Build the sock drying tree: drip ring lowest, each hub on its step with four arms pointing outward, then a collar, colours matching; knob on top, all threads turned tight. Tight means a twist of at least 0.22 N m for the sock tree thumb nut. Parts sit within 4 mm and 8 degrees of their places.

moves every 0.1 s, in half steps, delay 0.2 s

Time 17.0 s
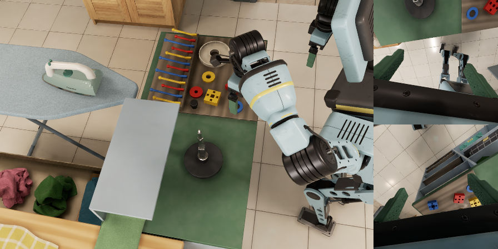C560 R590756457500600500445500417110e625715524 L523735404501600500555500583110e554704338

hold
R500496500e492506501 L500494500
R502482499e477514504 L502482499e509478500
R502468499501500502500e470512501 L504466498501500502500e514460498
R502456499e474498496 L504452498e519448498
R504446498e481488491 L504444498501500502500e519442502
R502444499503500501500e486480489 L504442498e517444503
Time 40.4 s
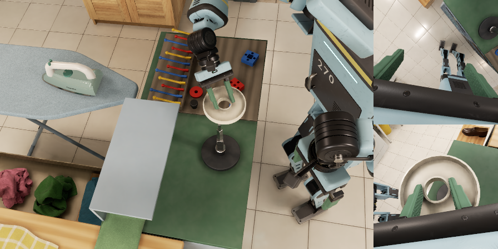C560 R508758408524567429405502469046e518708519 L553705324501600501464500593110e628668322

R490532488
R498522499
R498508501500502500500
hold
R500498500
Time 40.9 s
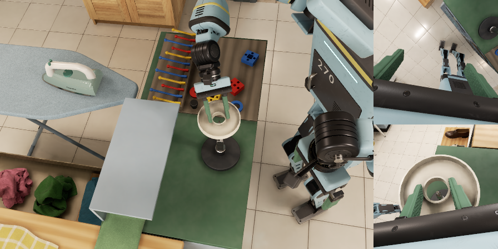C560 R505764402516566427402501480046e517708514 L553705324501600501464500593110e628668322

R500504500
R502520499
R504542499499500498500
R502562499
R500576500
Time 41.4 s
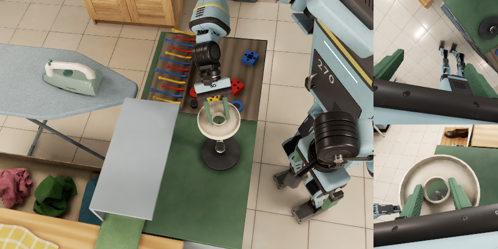C560 R505765402515566427402501481046e517709514 L553705324501600501464500593110e628668322

R501586502
R501594502
R500596500e487550483
R498594501e489552482
R499586502e494554487
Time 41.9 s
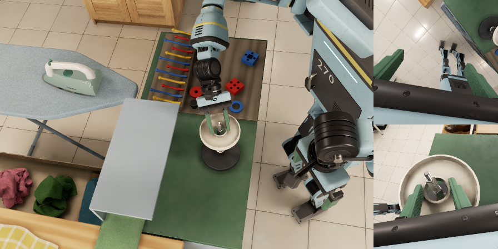C560 R506787402516566426402502480046e513721512 L553705324501600501464500593110e628668322

R499574502e497550490
R501558502e500542492
R502546501e498534494
R498520499e499514496
R500508500e499504498
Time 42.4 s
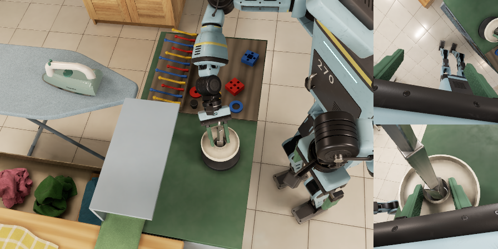C560 R506810402516566426402502480046e512736508 L553705324501600501464500593110e628668322

Re500498500
hold
R502502499
R502508499
R502518499
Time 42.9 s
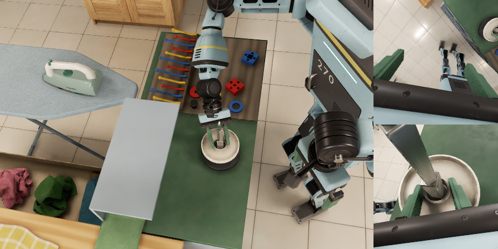C560 R505812402516566426402501480046e512737508 L553705324501600501464500593110e628668322

R500522500
R498516501501500502500
R500510500
hold
hold
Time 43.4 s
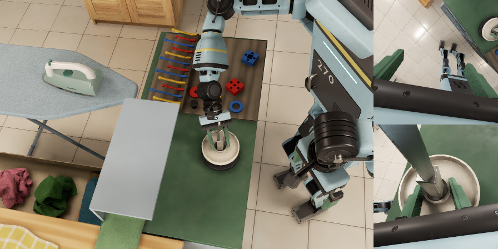C560 R505815402515566426402501480046e512740507 L553705324501600501464500593110e628668322

hold
R500516500
R500530500
R501532502
R500524500
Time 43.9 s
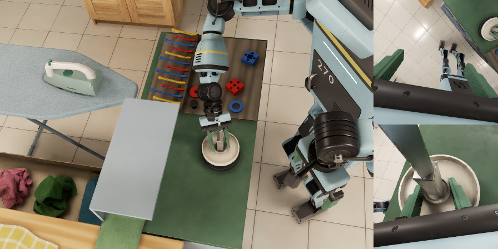C560 R506818402515566427402501480046e512741507 L553705324501600501464500593110e628668322

R500512500
R500504500
hold
hold
R501502502500500500514
hold
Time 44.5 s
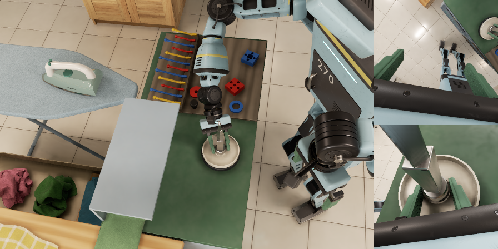C560 R506822401515566426402501480046e512745506 L553705324501600501464500593110e628668322

R500500500
hold
hold
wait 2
R498486515
R494472533
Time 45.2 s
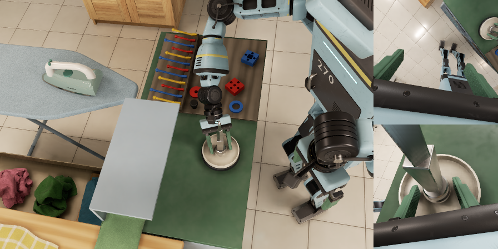C560 R506822402515566426402501480060e512745506 L553705324501600501464500593110e628668322

R498464554500494500500
R512468573502484499500
R528478594504464501500
R544490606505444503519
R551496608505432503500
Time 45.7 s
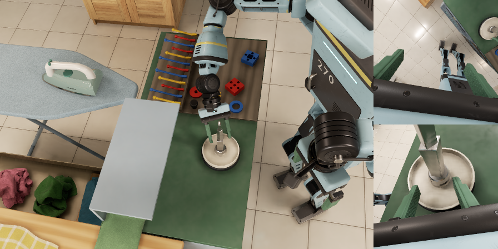C560 R506816413519566428403501475060e515741518 L553705324501600501464500593110e628668322

R550496606505426503500e513496525
R547496601505424503500e505488509
R543498596505424503500e501488502
R539500595505426503500e498492501
R534498594504426505500e498488501
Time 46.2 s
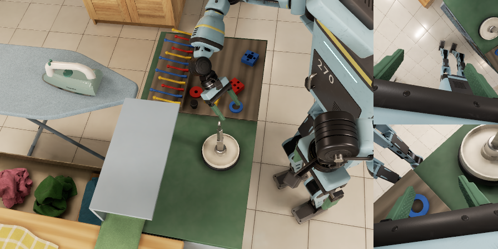C560 R520813444557571458441500419079e520741530 L553705324501600501464500593110e628668322

R534498594504424505500e499486502
R532498593502424506500e501486504
R530500595502426506500e505488511
R529498596502426506500e509486518
R530498600499426504500e515488525
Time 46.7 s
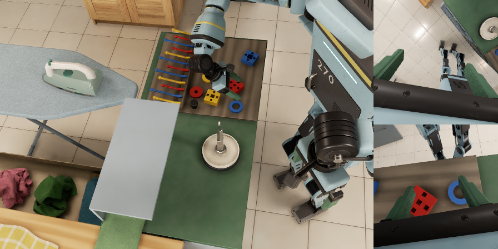C560 R528813468567574499499500400079e520738531 L553705324501600501464500593110e628668322

R528496600497426505500e522488535
R528496602499428504500e529486546
R528498602499434504500
R525498589499448502500
R522502573498462501500
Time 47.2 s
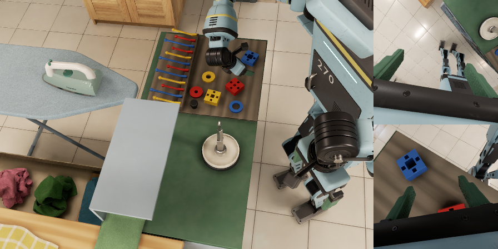C560 R535812495549578539562500422079e526734541 L553705324501600501464500593110e628668322

R515514548498476501500
R506524523
R502516508502498499500
R501506502
hold
